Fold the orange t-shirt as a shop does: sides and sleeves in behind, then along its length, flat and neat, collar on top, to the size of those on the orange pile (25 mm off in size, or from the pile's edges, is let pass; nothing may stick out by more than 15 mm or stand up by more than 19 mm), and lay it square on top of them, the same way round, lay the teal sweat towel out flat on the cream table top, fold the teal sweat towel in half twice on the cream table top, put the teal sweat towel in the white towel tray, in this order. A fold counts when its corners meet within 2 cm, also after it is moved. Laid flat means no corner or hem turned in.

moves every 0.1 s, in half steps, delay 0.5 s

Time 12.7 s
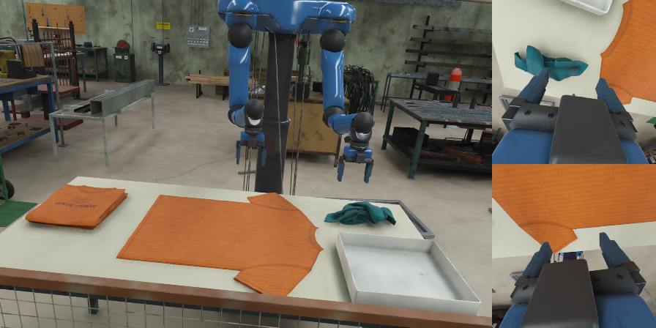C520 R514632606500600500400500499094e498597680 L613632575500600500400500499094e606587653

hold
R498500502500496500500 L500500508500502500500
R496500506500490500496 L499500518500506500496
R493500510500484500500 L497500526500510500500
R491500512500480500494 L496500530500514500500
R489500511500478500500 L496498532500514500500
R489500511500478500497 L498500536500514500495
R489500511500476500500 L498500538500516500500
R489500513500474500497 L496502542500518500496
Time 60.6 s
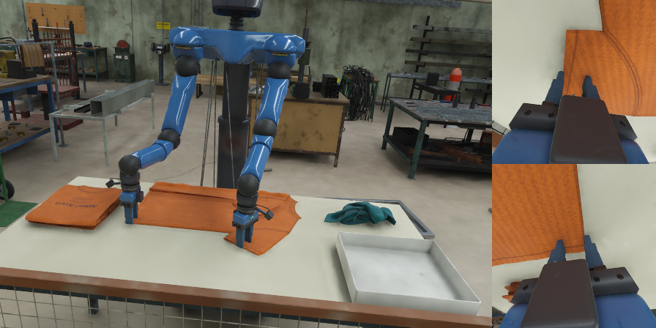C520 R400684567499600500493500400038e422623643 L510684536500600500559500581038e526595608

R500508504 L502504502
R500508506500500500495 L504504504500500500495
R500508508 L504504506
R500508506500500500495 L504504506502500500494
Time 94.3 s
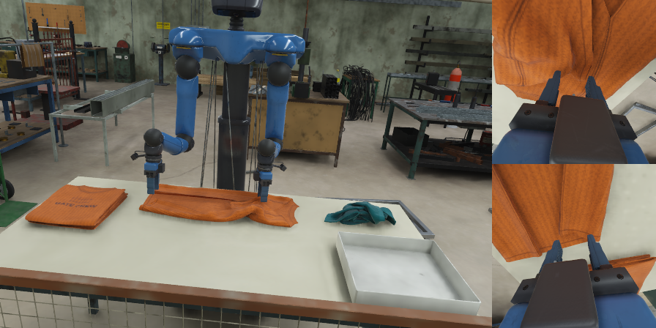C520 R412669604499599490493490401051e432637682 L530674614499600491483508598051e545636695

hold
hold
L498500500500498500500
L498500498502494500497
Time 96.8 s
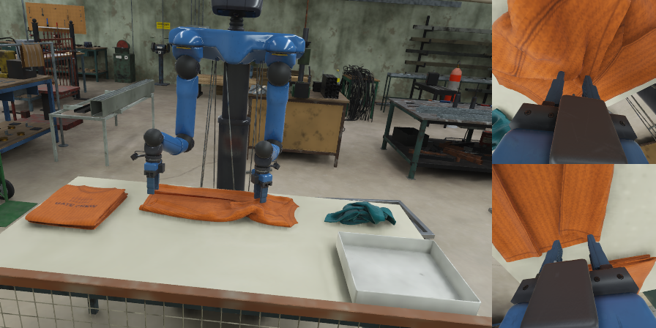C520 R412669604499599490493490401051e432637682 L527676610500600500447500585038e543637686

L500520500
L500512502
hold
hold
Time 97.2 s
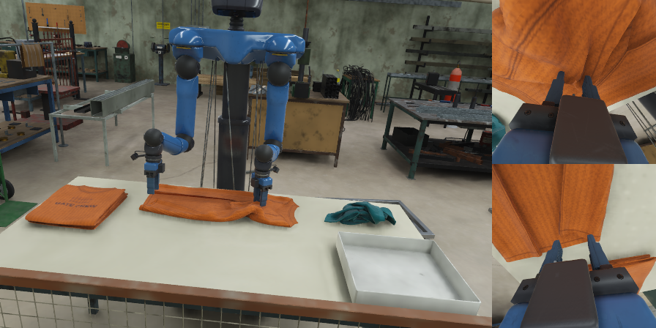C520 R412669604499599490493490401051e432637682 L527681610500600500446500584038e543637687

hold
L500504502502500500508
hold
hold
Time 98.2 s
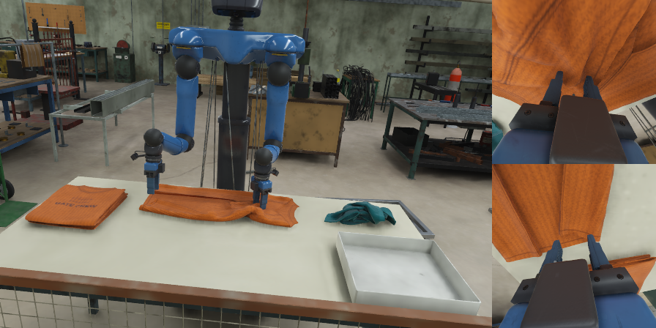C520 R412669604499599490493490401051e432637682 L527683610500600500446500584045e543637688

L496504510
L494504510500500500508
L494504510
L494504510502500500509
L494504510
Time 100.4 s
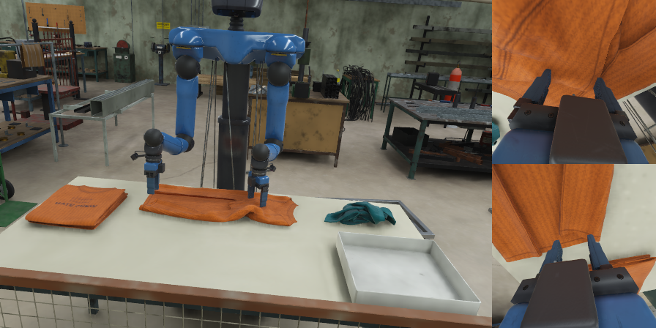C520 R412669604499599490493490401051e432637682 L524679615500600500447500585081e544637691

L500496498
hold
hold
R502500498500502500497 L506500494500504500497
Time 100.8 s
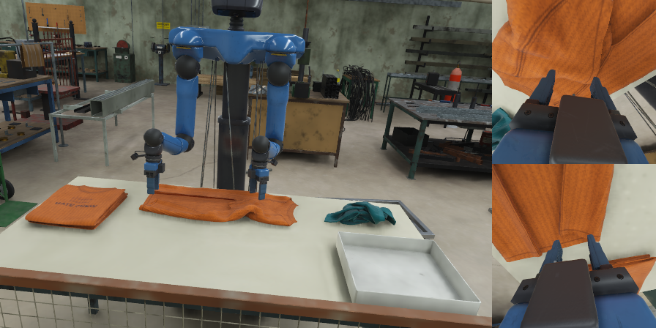C520 R412669604499599490493490401051e432637682 L524671614500600494454505589070e545637691

R504500494502504500500 L510500488500508500500
R504500492502504500500 L512500486500510500500
R504502490502504500500 L512500484500510498500
R504502490502506500500 L513500480500512498494
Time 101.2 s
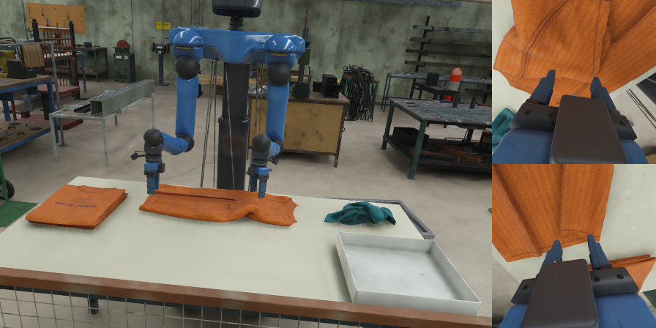C520 R412669604499599490493490401051e432637682 L524670614499600493457506590070e544637690

R506504492502506500496 L515500478500514498489
R506506492502506498500 L515500478500514500500
R506506490504506498500 L517502475500516500495
R506506490504506500500 L519502471500516498500
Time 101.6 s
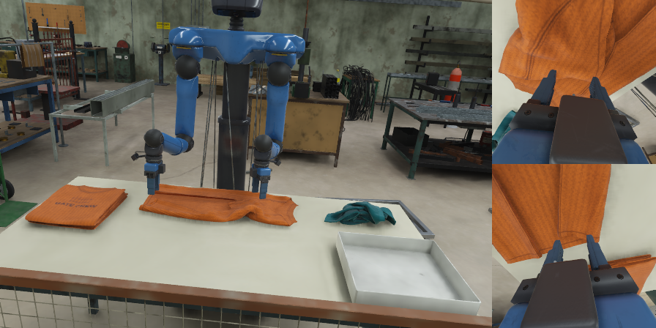C520 R413669602499600491490491401048e432636680 L526670610499600493463506593067e543637688

R506508490504508500496 L519502469500516498495
R506510492504508500500 L519502467500518498500
R504510494504508500497 L519502467500518498494
R504512494502508498500 L519502467500518498500
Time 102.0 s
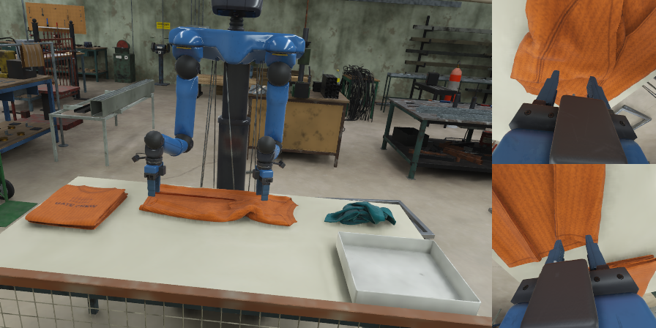C520 R414670600499600494485494401044e432636678 L530670605499600494474506596051e542637684

R504512494502506498500 L521502465500518498495
R502512496504506500500 L521504465502518500500
R502512498504508500497 L519504465502520500500
R502514498502506500500 L521506463502518498500
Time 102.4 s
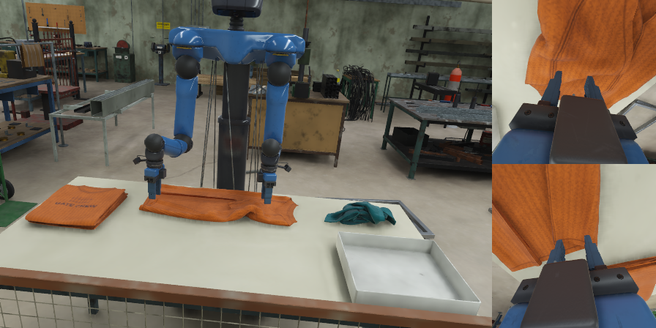C520 R415672598499600497479497402037e431636675 L534671598500600494487506599040e542637677

R500514500502504500500 L521510461504516498496
R500514502 L521514461504516500500
R500516502 L519518465504514500500
R500518500 L513520478504512498500
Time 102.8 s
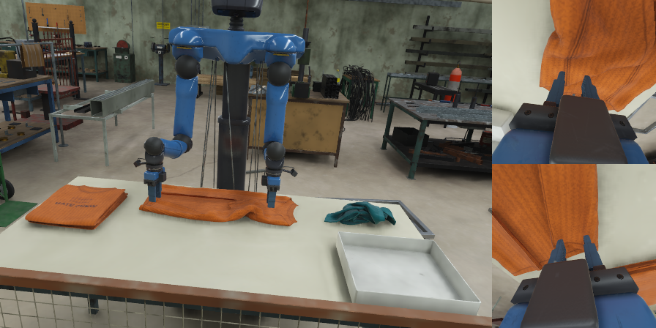C520 R416675597500600499474499404034e431635674 L538671590499600495502505600035e542636670

R500518500 L508522488502510498500
R500516502 L502526496
R500514502 L500528500500500500500
R500514500 L500526502
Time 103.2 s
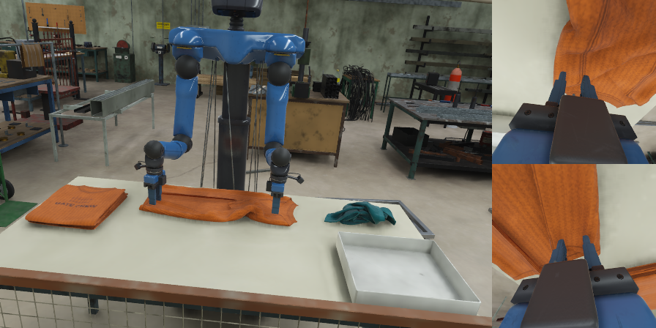C520 R416678597500600500472500404034e431635674 L542674583499600498512502599031e542635663

R500512500 L500524502500500500497
L500516500
R500506500
L500504500500500500496
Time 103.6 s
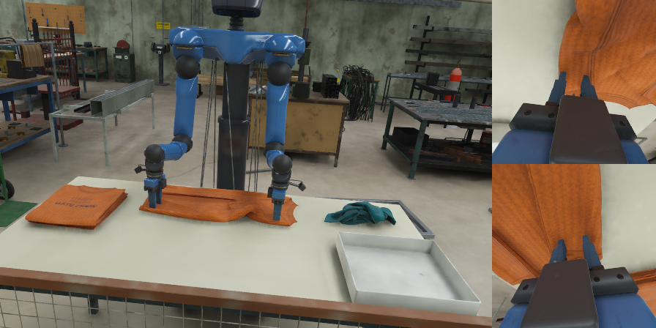C520 R416682597500600500472500404034e432635674 L544680580500600500518500598031e543634659

L500504500
L500504500500500500503
hold
hold
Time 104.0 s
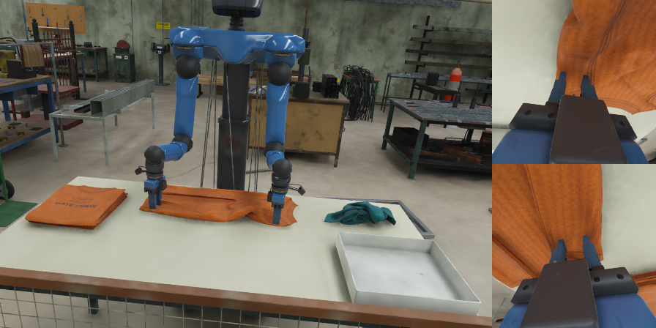C520 R416683597500600500472500404034e432635675 L544683581500600500518500598028e543634660

R496506500500498500500 L502504500
R494506500500496500500 L504504502502498500500
R490506502502496500500 L508504502502496500500
R488506502502496500500 L510504502
R486506502500494500500 L510504502500498500500
R486506502500492500500 L510504504500496500500
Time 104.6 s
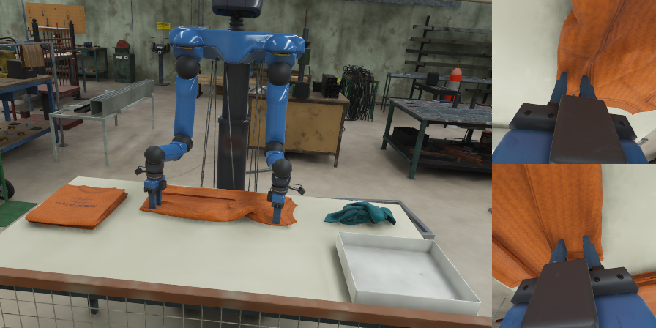C520 R416683597500600500472500404034e432635675 L544683581500600500518500598030e543634660

R484506502500492500500 L512504504
R484506502502494500500 L512504504500496498500
R482506503502492500500 L512504504500496498500
R482506503500492500500 L512504504502496500500
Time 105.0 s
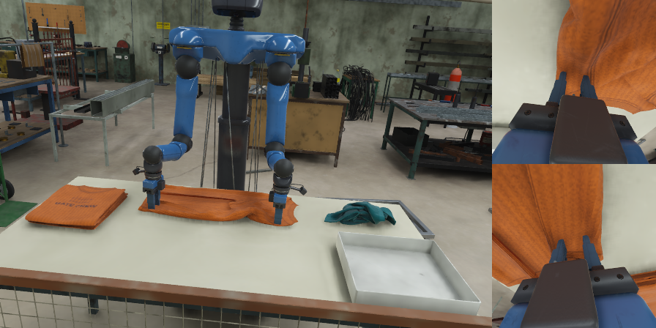C520 R414683597500600500476500403034e431635674 L546683581500600500516500599030e543634660

R482506503500492502500 L514504504502496500500
R484506502502492502500 L514504504500496500500
R484506502502492500500 L512504504500496500500
R484506502500494500500 L512504502502496498500
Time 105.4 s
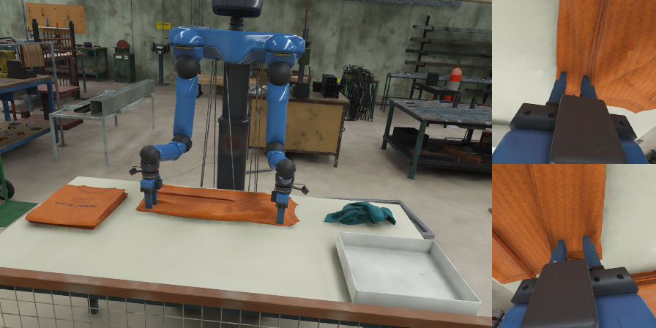C520 R411683598500600500482500402034e430635674 L548683582500600499513501599030e544634661

R484506502500494502500 L512504502502496498500
R486506502500494502500 L510502504
R488506502502496500500 L510502504500498500500
R488506502502496500500 L508504502
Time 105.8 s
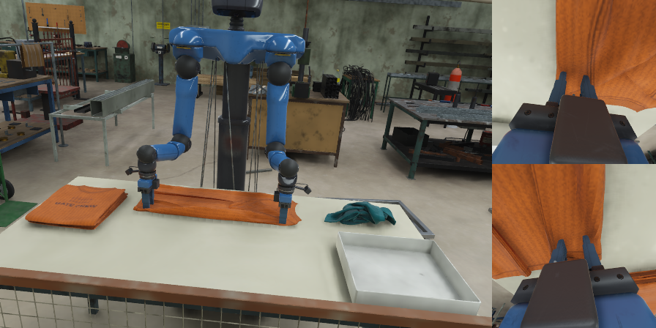C520 R408683598500600500487500401034e430635674 L551683582499600499511501599030e544634661

L506504500500498498500
hold
hold
R498496502 L500494500
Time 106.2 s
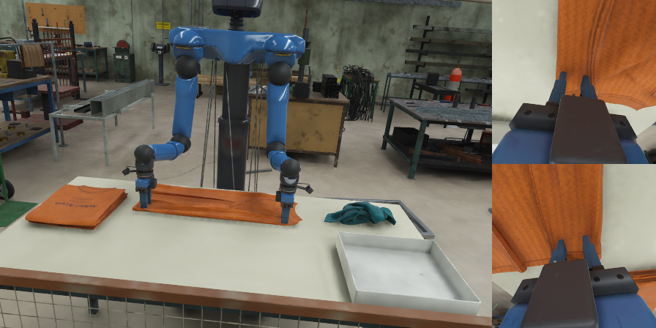C520 R405683598501600500492500400034e429635674 L553683583499600500509500600030e545634662

R498486502 L500482502
R502480500498500502500 L496476500
R506474500496500502497 L492472500498500500500
R512470502496500500500 L486468504494500500500
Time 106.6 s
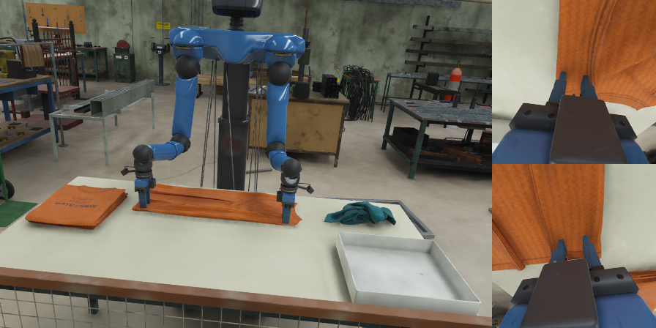C520 R404683598501600500493500400034e429635674 L553683583500600500508500600030e545634662

R516470502494500500500 L482470507492500500500
R520472501494500500500 L476472511494500502500
R524474501494500500500 L470474511494500502500
R528476501492500500500 L468478513494500500500
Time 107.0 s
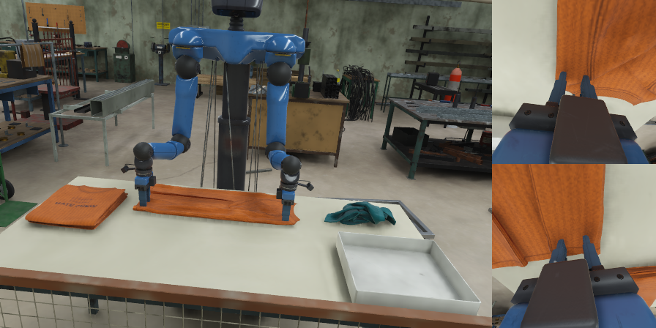C520 R405680598500600499493499400034e429635674 L553680583500600500508500600030e545635662

R528480503494500500500 L468482515494500500500
R526486503496500500500 L470486513
R522490503496500500500 L474492511496500500500
R514494502 L486496506
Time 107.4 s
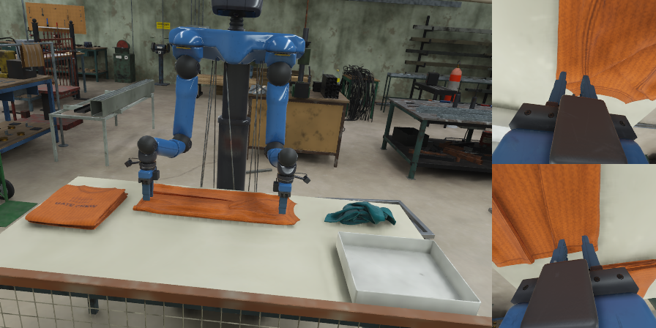C520 R409673599499600494493494400031e431636676 L547672585499600494508506600030e543635665

hold
L500500500
hold
R500500500500502500500
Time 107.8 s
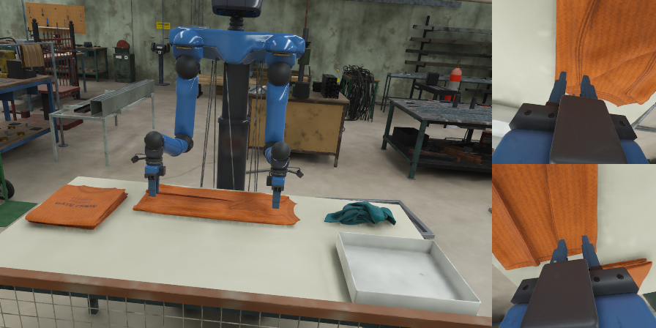C520 R414670599499600490493490401031e432636679 L541669587500600491508509599030e542636668

R508500498500508500500 L496500498500494502500
R518500495500512498504 L492500496500486502503
R524500493500516498500 L490500496500482502500
R524500491500520498507 L490500494500482502505
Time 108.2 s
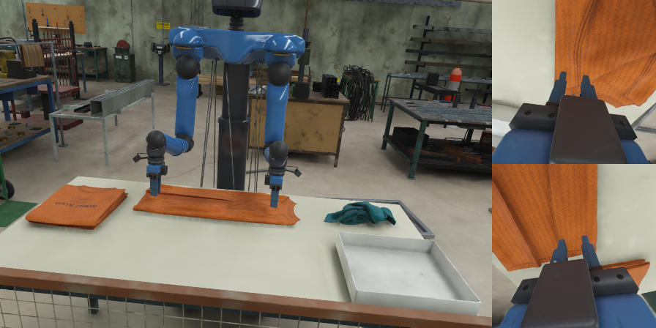C520 R416669599499599490493490401031e432636679 L540669588500599490508510599030e542636670

R526500489500522498500 L488500494502480502500
R530500489500522498508 L488498494502476502504
R532500489500524498500 L486500494500474502500
R532500489502526498503 L486500494500474502503
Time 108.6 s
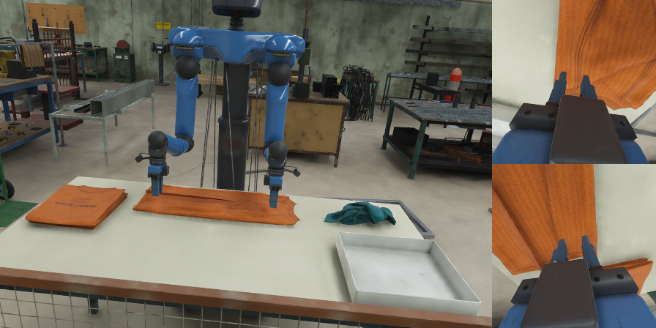C520 R419669598499599490484490402031e433636679 L539669587499599490499510599030e542636669

R534500489502528496500 L484500494500474502500
R536500487500528496505 L484500492500472502503
R536500487500530498500 L482500493502470502500
R536500487500532498504 L482500493502468504503
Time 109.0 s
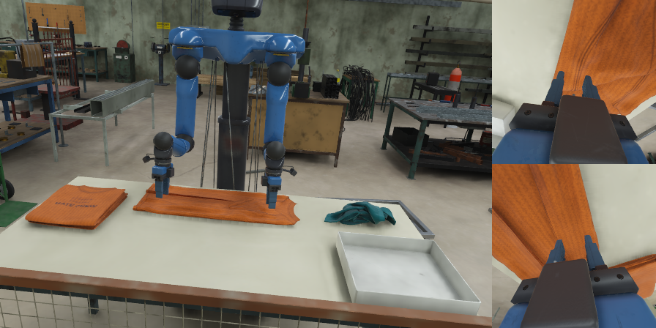C520 R424669596499599490469490405041e433636678 L537669586500600490484509598038e541636668

R536500485500532496500 L482502493500466504500
R536502485500532496504 L480502493500466502503
R538502487500534496500 L480502493502468502500
R538502485500534496505 L480502493502468504504
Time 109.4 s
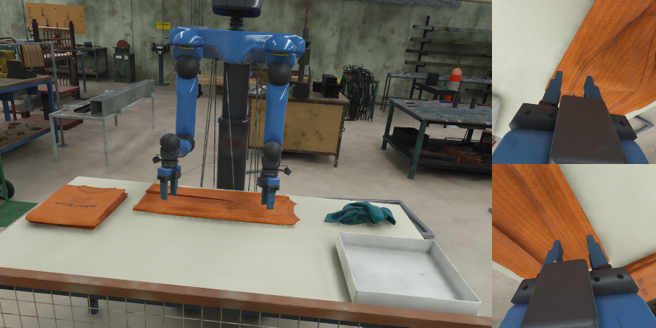C520 R433670593498600491447492416049e435636675 L532669584500600491461508592044e540635665

R536502485502534496500 L480502493500466504500
R534502485502534496504 L480502493500466504503
R534502485500534496500 L480502493500466504500
R534502487500534498504 L480502491500466502503
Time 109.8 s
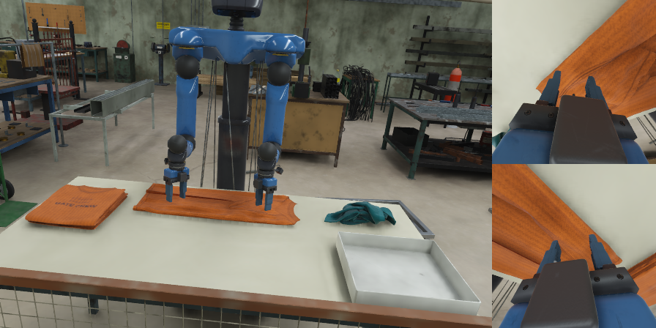C520 R441670590499600492427493432057e436635671 L528670583500600492438507578050e539635663

R532502487500532498500 L480502493502468502500
R530502485500532496503 L480502493502468504503
R530504487502530496500 L480504493502470502500
R530506487504528498503 L478506493504472502503
